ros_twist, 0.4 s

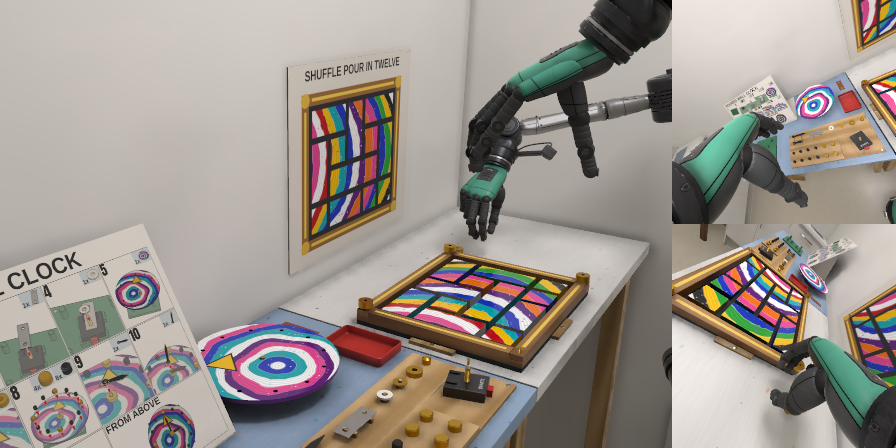R 471 -389 70, 0 1 -100, 39 92 1, 33, tips 15 23 124, 24 71 125, 6 71 126, -10 40 66, -22 39 59. L 376 308 387, 0 0 -100, -100 0 0, 96, tips 15 12 123, 21 -106 124, 4 -106 125, -13 -107 122, -28 -104 102. Base. Camera 364 1119 574, 26 -91 -32, -96 -28 1

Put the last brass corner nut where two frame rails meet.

right_twist: {linear: {x: 0.119, y: -0.077, z: -0.068}, angular: {x: 0.00, y: -0.01, z: 0.21}}
right_gripper: {position: 0.033}
right_thumb: {thumb_x: 0.000, thumb_y: 0.000, thumb_z: 0.000}
right_index: {index_x: 0.000, index_y: 0.000, index_z: 0.000}
right_middle: {middle_x: 0.000, middle_y: 0.000, middle_z: 0.000}
right_ring: {ring_x: 0.000, ring_y: 0.000, ring_z: 0.000}
right_little: {little_x: 0.000, little_y: 0.000, little_z: 0.000}
left_twist: {linear: {x: 0.000, y: 0.000, z: 0.000}, angular: {x: 0.00, y: 0.00, z: 0.00}}
left_gripper: {position: 0.096}
left_thumb: {thumb_x: 0.000, thumb_y: 0.000, thumb_z: 0.000}
left_index: {index_x: 0.000, index_y: 0.000, index_z: 0.000}
left_middle: {middle_x: 0.000, middle_y: 0.000, middle_z: 0.000}
left_ring: {ring_x: 0.000, ring_y: 0.000, ring_z: 0.000}
left_little: {little_x: 0.000, little_y: 0.000, little_z: 0.000}
cmd_vel: {linear: {x: 0.000, y: 0.000}, angular: {z: 0.000}}
